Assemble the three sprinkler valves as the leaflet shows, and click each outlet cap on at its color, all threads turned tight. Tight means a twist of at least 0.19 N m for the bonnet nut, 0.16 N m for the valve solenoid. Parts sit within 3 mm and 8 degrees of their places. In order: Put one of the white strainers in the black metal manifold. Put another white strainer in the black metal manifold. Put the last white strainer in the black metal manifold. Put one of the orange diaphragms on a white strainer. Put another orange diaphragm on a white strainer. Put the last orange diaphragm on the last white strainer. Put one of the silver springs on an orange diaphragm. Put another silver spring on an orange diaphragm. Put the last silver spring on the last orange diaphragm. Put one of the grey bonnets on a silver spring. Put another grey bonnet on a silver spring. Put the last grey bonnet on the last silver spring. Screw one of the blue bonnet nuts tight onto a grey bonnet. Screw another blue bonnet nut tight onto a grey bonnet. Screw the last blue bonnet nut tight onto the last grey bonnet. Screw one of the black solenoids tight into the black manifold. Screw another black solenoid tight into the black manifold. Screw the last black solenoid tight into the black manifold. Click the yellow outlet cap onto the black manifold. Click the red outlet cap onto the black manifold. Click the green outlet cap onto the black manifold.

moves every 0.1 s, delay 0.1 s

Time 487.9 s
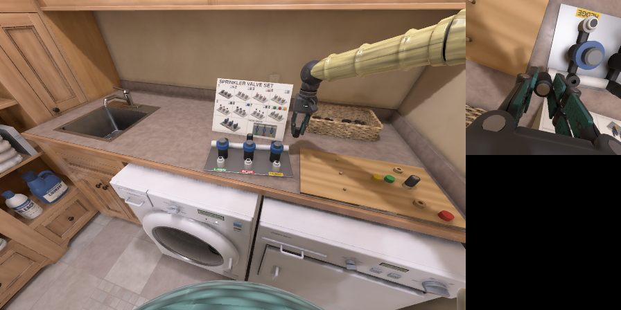C540 R568600416500600500400500508027e616502316

R466507509501473501500
R474510507501480501500
R481511505500486500500
R489510503500492500500
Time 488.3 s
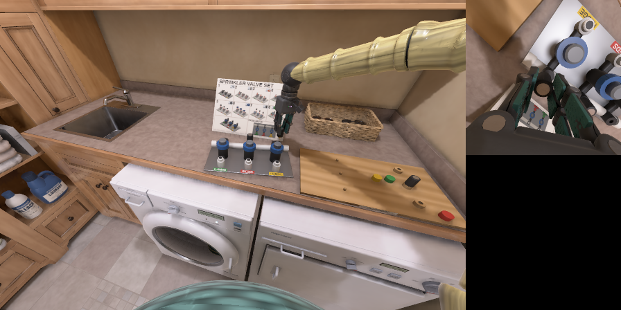C540 R556603420500600500403500474027e612506322

R495508501500496500500
hold
hold
hold
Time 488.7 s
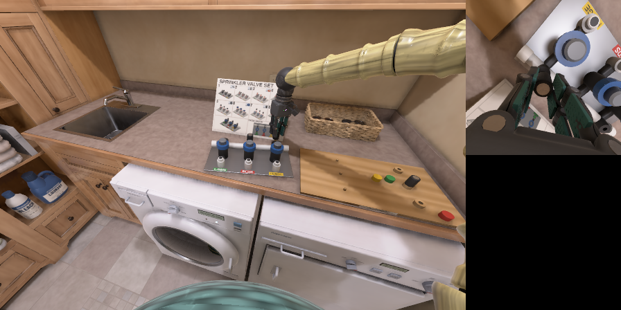C540 R553607421500600500406500466027e610508324

hold
R500504499
R501509499
R501512500
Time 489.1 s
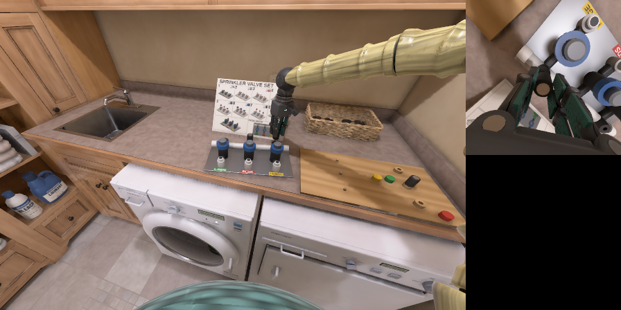C540 R553608421500600500406500466027e611509325

R501512500
R500509499501500500500
R499506499
hold
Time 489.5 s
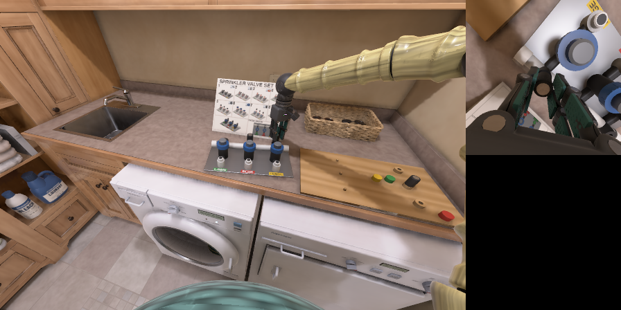C540 R553612421500600500406500466027e611510325

R501502500
hold
hold
R501502500500512500500
R501503500500525500500e494495500
